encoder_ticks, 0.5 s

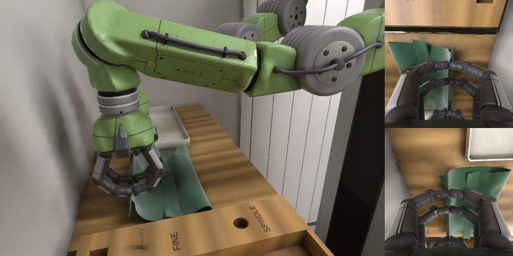R joints -21 26 34 44 132 131 -26, 590 -1 44, 1 0 -100, -100 0 -1, 0, tips 18 -8 130, 18 6 131, -18 7 130, -18 -7 130. L joints -7 14 49 43 131 133 -43, 591 140 44, 0 0 -100, 100 0 0, 0, tips 18 8 130, 18 -6 130, -18 -7 131, -18 7 131. Torso joints 694. Base. Camera 554 516 314, -18 -90 -40, -98 22 -5
1806,2341,2440,2552,3553,3536,1747,0,18,-8,130,18,6,131,-18,7,130,-18,-7,130,1973,2205,2604,2535,3538,3558,1564,0,18,8,130,18,-6,130,-18,-7,131,-18,7,131,694,0,0,2048

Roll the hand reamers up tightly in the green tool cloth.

1760,2057,2729,2656,3379,3772,1618,0,18,2,125,18,-9,121,-18,-9,121,-18,9,121,1958,1896,2895,2644,3395,3751,1435,0,18,-2,125,18,9,120,-18,9,120,-18,-9,120,694,0,0,2048
